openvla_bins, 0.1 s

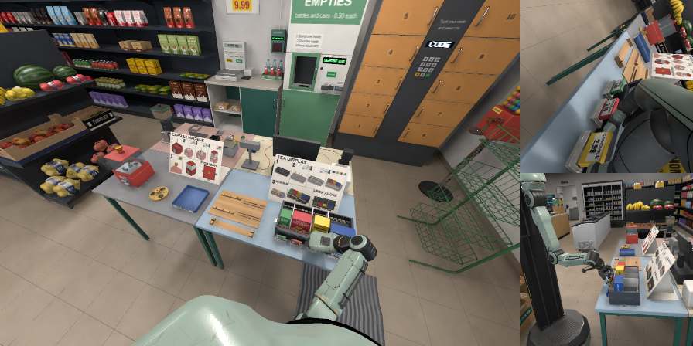R 270 356 845, 12 43 89, -95 -21 23, 30, tips 19 22 149, 19 88 150, 8 54 76, -13 52 68. Base. Head 51 43. Camera 896, 0 -73 -68

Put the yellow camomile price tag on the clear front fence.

128 130 130 128 128 128 33 128 128 128 128 128 128 128 128 128 128 128 128 128 128 128 128 128
